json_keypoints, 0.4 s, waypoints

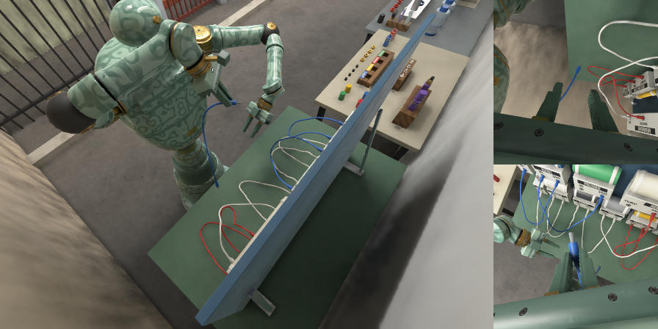R 424 9 1364, 36 26 -89, 57 -82 -1, 12. L 382 134 1054, -8 -74 -66, 99 -12 1, 40. Base. Camera 822 -336 1859, -36 36 -86, 77 64 -6
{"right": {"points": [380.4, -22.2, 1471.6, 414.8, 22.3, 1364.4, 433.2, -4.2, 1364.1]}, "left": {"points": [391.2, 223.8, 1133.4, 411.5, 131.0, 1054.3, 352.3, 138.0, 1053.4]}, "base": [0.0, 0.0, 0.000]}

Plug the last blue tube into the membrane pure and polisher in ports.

{"right": {"points": [380.5, -22.1, 1471.7, 418.3, 17.3, 1364.4, 429.7, 0.9, 1364.2]}, "left": {"points": [362.0, 155.9, 995.3, 398.5, 45.3, 953.9, 339.0, 41.9, 953.3]}, "base": [0.0, -0.1, 0.000]}
